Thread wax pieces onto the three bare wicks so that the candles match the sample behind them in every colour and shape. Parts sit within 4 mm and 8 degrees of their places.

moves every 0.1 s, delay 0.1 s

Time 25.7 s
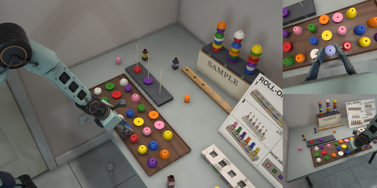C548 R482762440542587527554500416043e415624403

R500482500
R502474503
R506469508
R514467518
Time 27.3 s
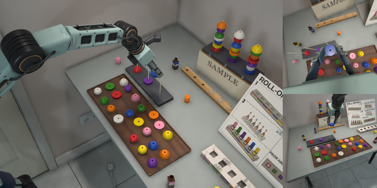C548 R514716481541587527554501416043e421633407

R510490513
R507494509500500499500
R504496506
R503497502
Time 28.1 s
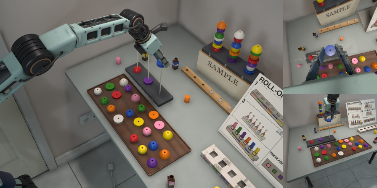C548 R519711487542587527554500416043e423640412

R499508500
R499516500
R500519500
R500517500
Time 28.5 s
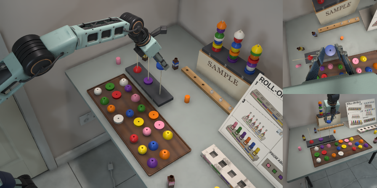C548 R519716487542587527554500416043e423641412

R499513500
R499510500
R500510500
R500515500
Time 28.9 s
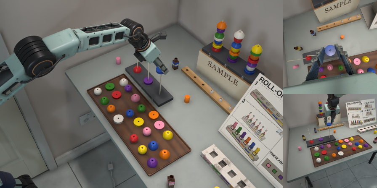C548 R519721487542586527554500416043e424642413

R500527500
R500538500
R499546500
R499547500
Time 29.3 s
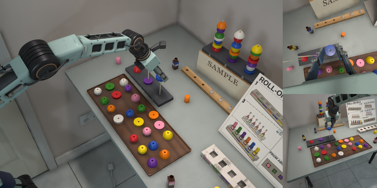C548 R519734487542587527554500416043e426646414

R499543501
R499537501
R499529501
R499523500
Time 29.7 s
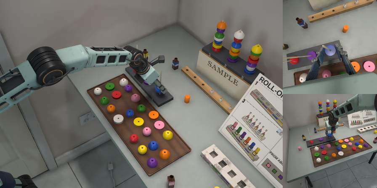C548 R519752487542587527554500416043e428655417

R499515500
R499509500500499500510
R499504500500500500509
hold
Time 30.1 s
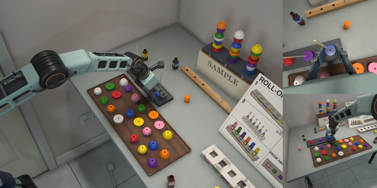C548 R519758487542586527554500416047e429659418

R501500500500500500500
hold
hold
R500499500
hold
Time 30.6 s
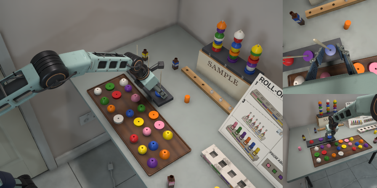C548 R519758488542586527554500416052e429659418

hold
R500492500
R500482499
R498475495e500482490
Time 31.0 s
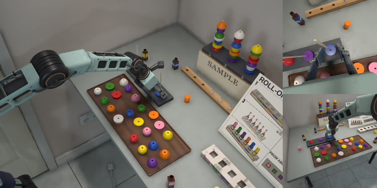C548 R519757488542586527554500416052e429659418

R494474489500499501500e498475485
R486478478500498501500e495464480
R478485467500497500500e492458474
R475493460500496500500
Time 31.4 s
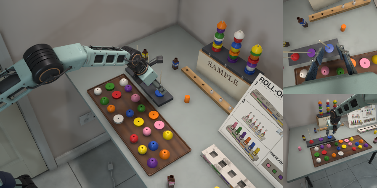C548 R516746482542587528555500417052e427647411

R474500456500495501500
R475505458500495501500
R476508459499495501500
R480510466
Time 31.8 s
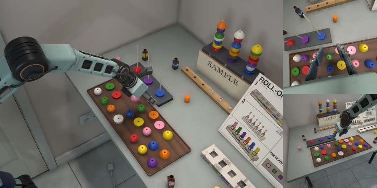C548 R505745464540586531561500420052e423631398

R484511473500498501500
R488510480
R492506486
R494505491
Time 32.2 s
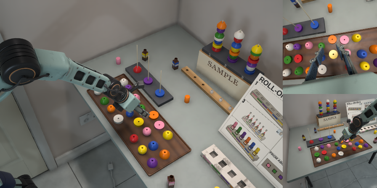C548 R497750451539586532563500423052e422627391

R496504495
R499502497
hold
hold
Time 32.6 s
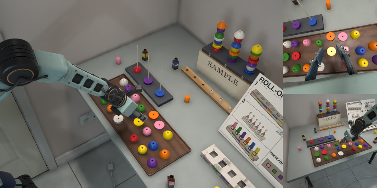C548 R496751449539586532564500423052e422626389

hold
hold
R499504500
R499509500
R499515500
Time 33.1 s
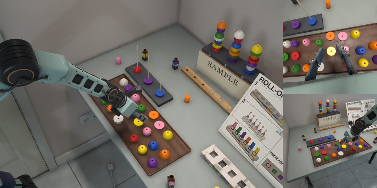C548 R495752448539587532564500423052e422627390

R499518500
R500517500
R500513499
R500508500
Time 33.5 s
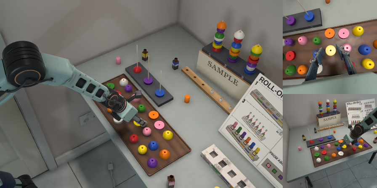C548 R495760448539587532563500423052e424631392

R499505500
R500503500
hold
hold
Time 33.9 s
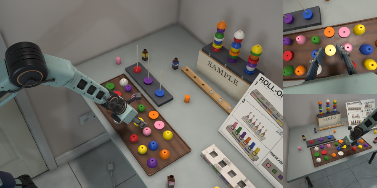C548 R495762448539587532564500423052e425632394

R500499500500500500486
hold
hold
hold
R500499500
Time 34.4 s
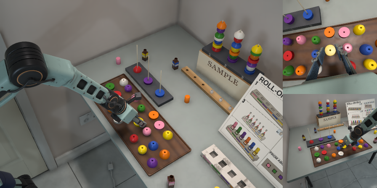C548 R495762448539587532564500423043e425632394

R501492500
R501484500
R500477503
R499473508
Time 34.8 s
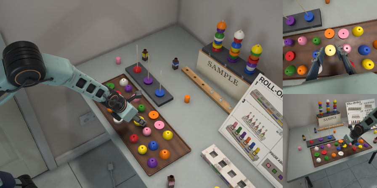C548 R495758448539587532563500423043e424630392

R499470519
R499470532
R500472541500499500500
R499476544
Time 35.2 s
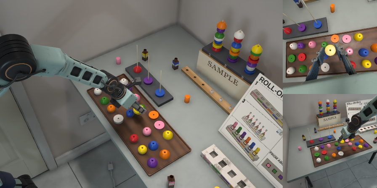C548 R495745457539587532564500423043e419624393

R499477545500499500500
R499477545500498500500
R499477545
R499477545501499499500e498507519
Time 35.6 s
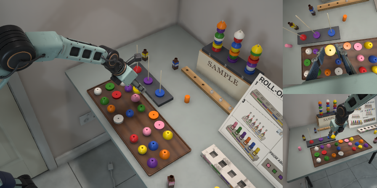C548 R494734476537587532565500424043e416625402

R499477545500498499500
R499478545500498499500
R499478547
R499478546501499499500
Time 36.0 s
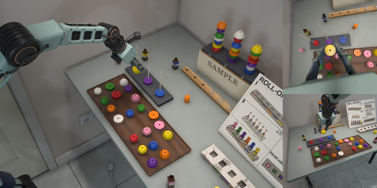C548 R494724496537587533567500426043e416629411

R499478543
R500480540
R500483536
R500487528
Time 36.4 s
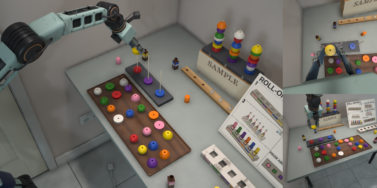C548 R493714515536587534568500426043e415639423

R500489520
R500492514
R500496510
R501497507
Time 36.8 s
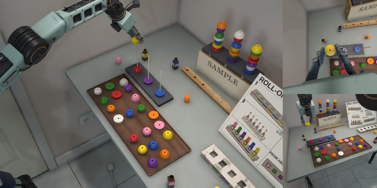C548 R493710525537587534568500426043e413648432

hold
R500499501
hold
hold
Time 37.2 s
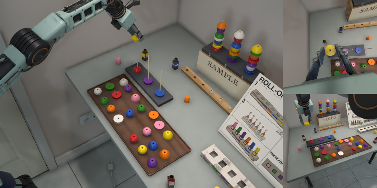C548 R493709527537586534568500426043e413650434

hold
R500507500
R500514500499500500500
R500517499
R500515500
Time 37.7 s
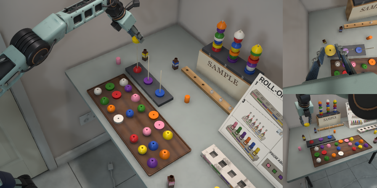C548 R493712527537587534568500426043e413651434

R500511499
R500509500
R500510500
R499514500
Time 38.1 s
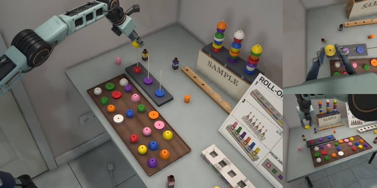C548 R493717527537587534568500426043e414652434

R500524500
R500534499
R500542500
R499543500
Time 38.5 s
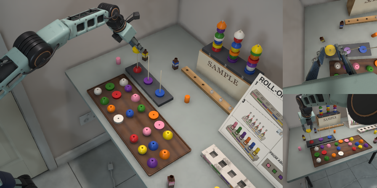C548 R493728527537587533568500426043e415654434

R499538500
R499533500500499501500
R499527500
R499521500
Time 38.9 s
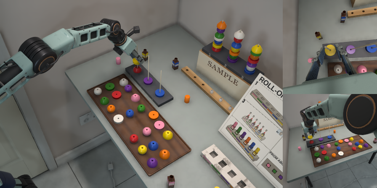C548 R493745527537587534568500427043e416662436

R499514500
R499508500500500500510
R499504500500500500509
hold
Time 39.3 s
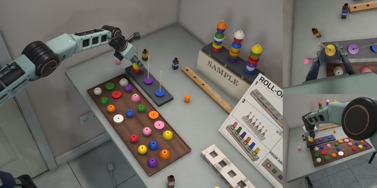C548 R493752527536587534568500427044e417666436

hold
hold
hold
R501492500
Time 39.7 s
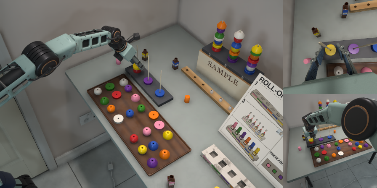C548 R492752527536587534568500427052e416665436

R501483499
R498478496
R495479491
R494482480501501500500e502464483
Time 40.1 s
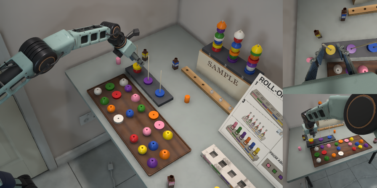C548 R492744525537587534568500427052e416657434

R496487468500502500500
R503493459500502501500
R510498454500503501500
R515502452499504501500
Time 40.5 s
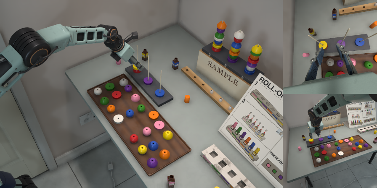C548 R492740511538586534566500425052e417645426

R516503453499504501500
R514506453500504500500
R510508452500504500492
R504511454499504501500
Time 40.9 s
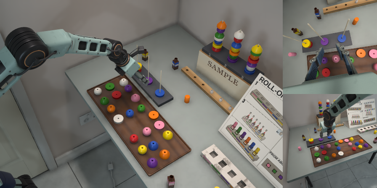C548 R498742490540586531561500421052e419637415

R501513457499503501500
R499513465
R498512472500501500500
R498510480
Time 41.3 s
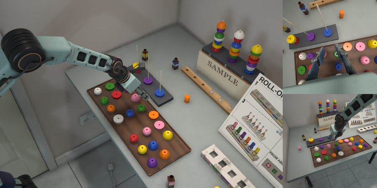C548 R499748473540587530558500419044e420632407

R499508486
R500505491
R500504495
R500502497
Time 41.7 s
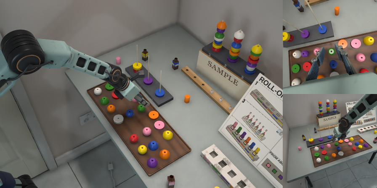C548 R498751467541586529558500419044e420631405

R500501498
hold
hold
hold
R499507500
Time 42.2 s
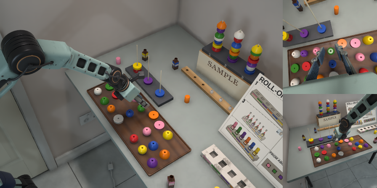C548 R498751466541587529558500419044e421631404

R499514500
R499518501
R499517501
R499514500
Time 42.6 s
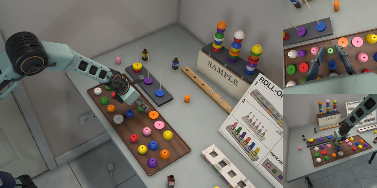C548 R498757467540587529558500419044e422634406

R500509500
R500504500
hold
hold
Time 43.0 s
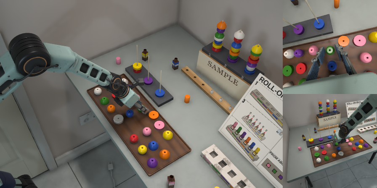C548 R498760466541587529558500419044e423636408

R500500500500500500487
hold
hold
hold
hold
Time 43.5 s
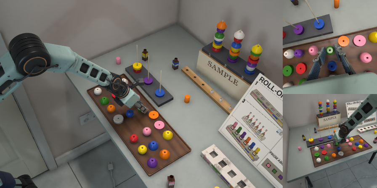C548 R498760466541587529558500419035e423636408

hold
R500495500
R500487500
R500477502
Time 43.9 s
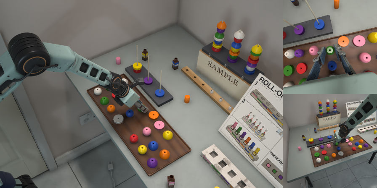C548 R498759466541587529558500419035e422636408

R501466505
R503460513
R505458524e495491496
R506461530499499500500
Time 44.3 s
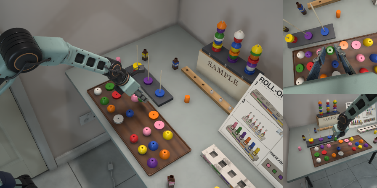C548 R499744470541587529558500419035e419629405

R507462533
R507464535500498500500
R507464536
R508465535501498499500
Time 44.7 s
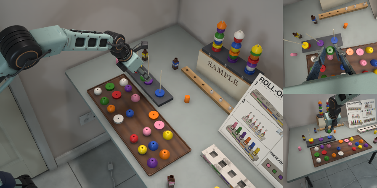C548 R501727485539587529560500420035e418629407

R507467535
R507472532
R506479528
R505484523
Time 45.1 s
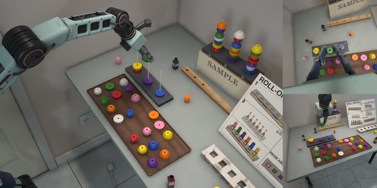C548 R504713500539587530561500421035e418635415

R504489517
R503493512500499500500
R503496508
R502497504
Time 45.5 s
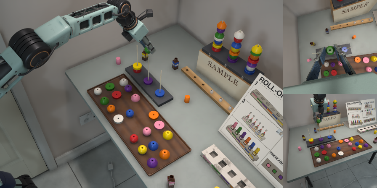C548 R506709506539587530562500421035e419642421

hold
R500499501
hold
hold
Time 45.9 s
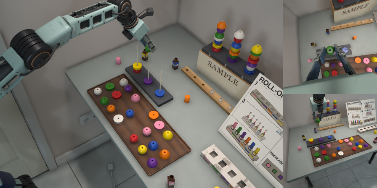C548 R506708507539587531562500421035e419643422

hold
R500507500
R500513500
R500515499
R500513499
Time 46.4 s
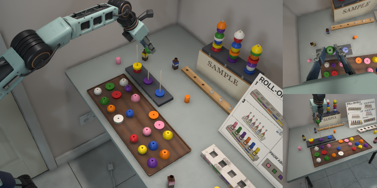C548 R506711507539587531562500421035e419644422

R500510499
R500509500
R500512500
R500520501
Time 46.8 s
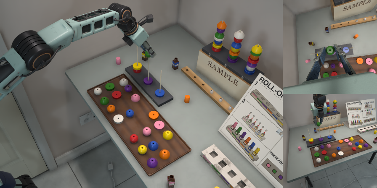C548 R506716507539587531562500421035e420645422

R500531501
R499541500
R500546500
R500545500
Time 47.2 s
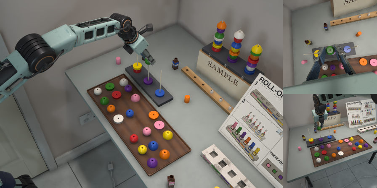C548 R506731507539587530561500421035e421650424

R499540501
R499534500
R499527500
R500521500
